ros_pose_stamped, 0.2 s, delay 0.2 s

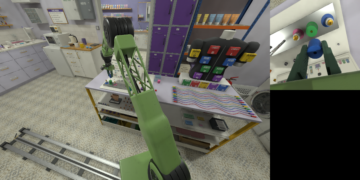R 940 199 962, 0 0 -100, 66 75 0, 31. Base. Head -16 40. Camera 22 172 1495, 74 -21 -64, -27 -96 0
pose: {position: {x: 0.9402, y: 0.1986, z: 0.9616}, orientation: {x: 0.353, y: 0.936, z: 0.000, w: 0.002}}
gripper: {position: 0.0312}
base: {forward: 0.0000, left: 0.0000, turn_left: 0.000}
head: {pan: -0.273, tilt: 0.696}

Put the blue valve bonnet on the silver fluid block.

pose: {position: {x: 0.9444, y: 0.2370, z: 0.9697}, orientation: {x: 0.099, y: 0.995, z: 0.001, w: 0.003}}
gripper: {position: 0.0280}
base: {forward: 0.0000, left: 0.0001, turn_left: 0.000}
head: {pan: -0.274, tilt: 0.697}
